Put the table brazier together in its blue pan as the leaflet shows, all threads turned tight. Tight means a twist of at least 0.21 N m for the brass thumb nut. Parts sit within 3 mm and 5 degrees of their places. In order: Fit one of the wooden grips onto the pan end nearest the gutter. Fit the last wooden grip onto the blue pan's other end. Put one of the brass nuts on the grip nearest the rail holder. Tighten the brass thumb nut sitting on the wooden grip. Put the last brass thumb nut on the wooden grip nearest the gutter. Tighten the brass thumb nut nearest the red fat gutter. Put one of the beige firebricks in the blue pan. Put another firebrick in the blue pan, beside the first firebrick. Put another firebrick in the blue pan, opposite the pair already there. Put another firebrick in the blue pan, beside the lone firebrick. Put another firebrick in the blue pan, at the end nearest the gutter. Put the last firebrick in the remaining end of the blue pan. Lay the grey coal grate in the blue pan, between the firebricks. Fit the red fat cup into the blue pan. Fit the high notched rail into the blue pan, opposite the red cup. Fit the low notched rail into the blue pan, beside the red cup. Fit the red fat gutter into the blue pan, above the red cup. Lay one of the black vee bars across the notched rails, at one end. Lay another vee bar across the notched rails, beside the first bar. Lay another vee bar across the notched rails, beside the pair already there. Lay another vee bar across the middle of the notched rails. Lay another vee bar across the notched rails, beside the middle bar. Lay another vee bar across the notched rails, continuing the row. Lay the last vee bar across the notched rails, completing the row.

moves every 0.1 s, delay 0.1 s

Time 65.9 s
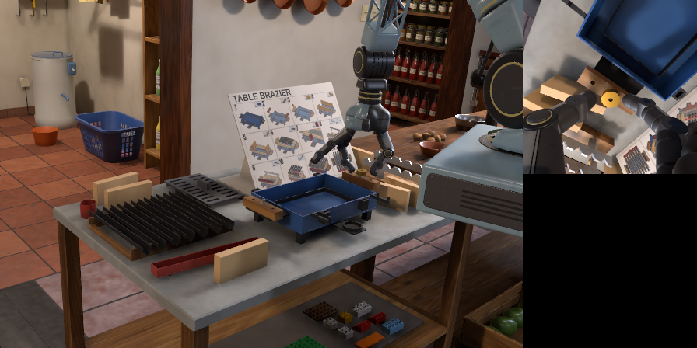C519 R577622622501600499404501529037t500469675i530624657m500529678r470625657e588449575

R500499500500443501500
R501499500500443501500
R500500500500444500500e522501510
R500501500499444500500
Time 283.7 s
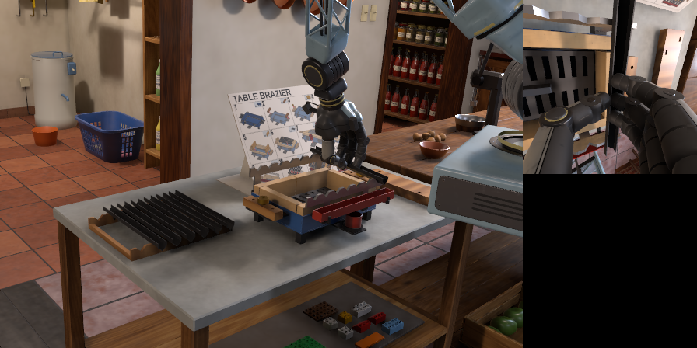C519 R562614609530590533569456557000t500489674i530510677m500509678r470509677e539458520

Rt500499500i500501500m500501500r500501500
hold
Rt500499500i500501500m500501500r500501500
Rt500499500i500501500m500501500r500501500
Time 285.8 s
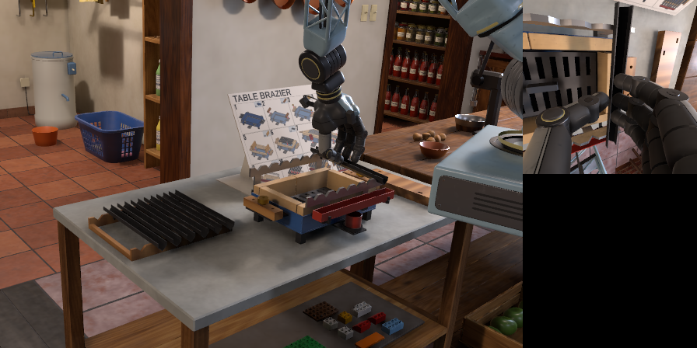C519 R558610607529590532570457557003t500487674i530514677m500513678r470513677e540455517

R452496477501500498500i500501501e487510467
R447499475t500497501
R445501474501500498500r500501500
R445501475
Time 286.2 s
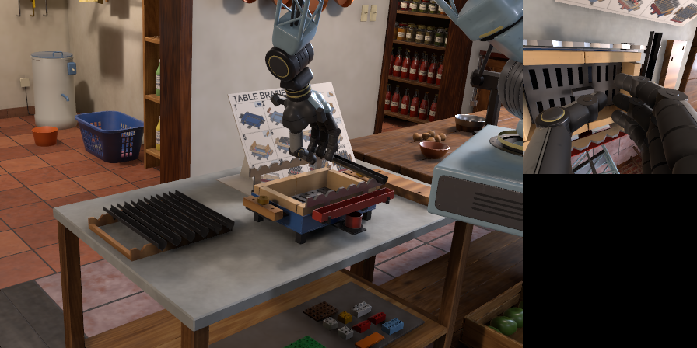C519 R539608599531589533569455557007t500484676i530515678m500514678r470514678e536458504

R445501475501500498500
R445500475
R446500474501500498500
R446500475
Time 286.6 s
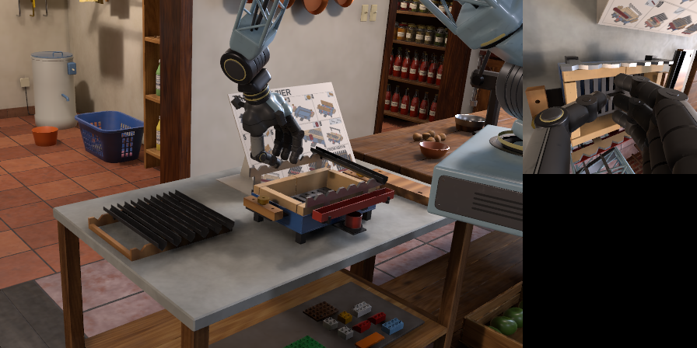C519 R516608589533588534568452556008t500483676i530515678m500514678r470515678e530465493

R446501475500500498500
R445501475500500498500
R445501475e487522489
R445501474501500499500e488522491
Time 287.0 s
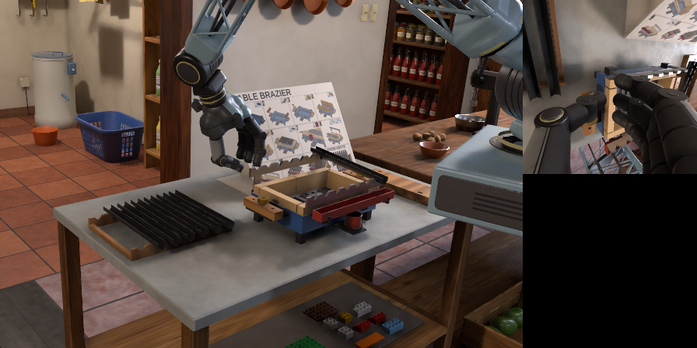C519 R494608580536586535566450556008t500483676i530515678m500514678r470515678e524474485

R446501474501500499500
R446501475501500498500
R446500475
R446501475500500499500
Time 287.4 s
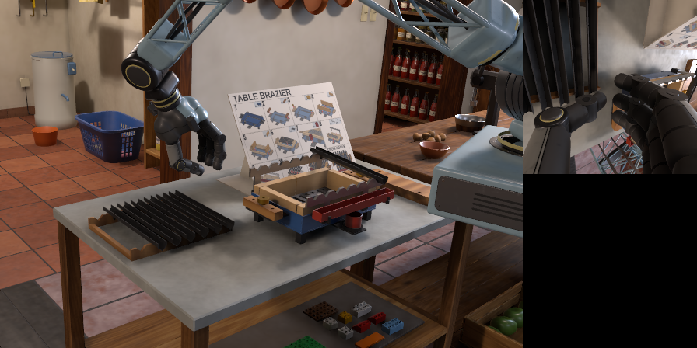C519 R474608571538585536565448555008t500483676i530515678m500514678r470515678e519484482

R446502476500500499500
R446506476501500499500
R446509476501500499500
R451518477501500499500
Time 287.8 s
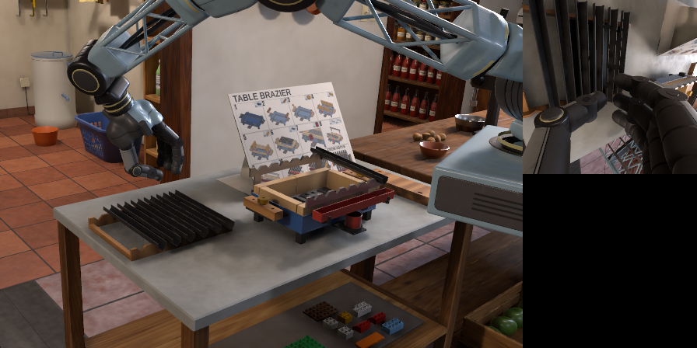C519 R452609561540584537564446554008t500483676i530515678m500514678r470515678e512498482

R457529481500500498500
R470540487500500498500
R486546495
R498542499
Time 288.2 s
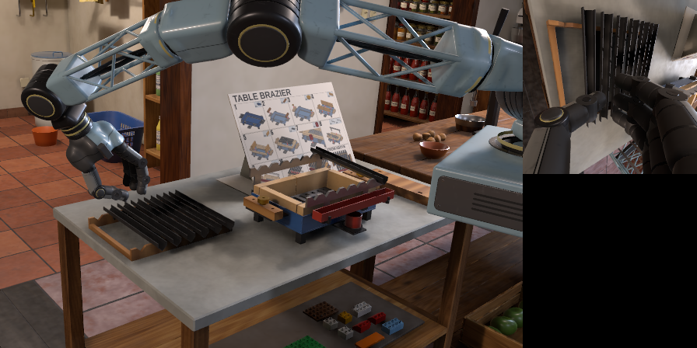C519 R434619554543582537562443554008t500483676i530515678m500514678r470515678e505520488

R501532501
R500519501
R500509501
hold
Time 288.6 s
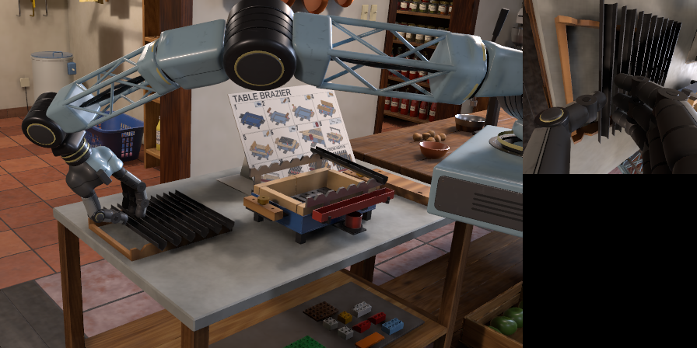C519 R433633553543582537562443554008t500483676i530515678m500514678r470515678e503530490

hold
hold
hold
R501509501501500499500
R501519502
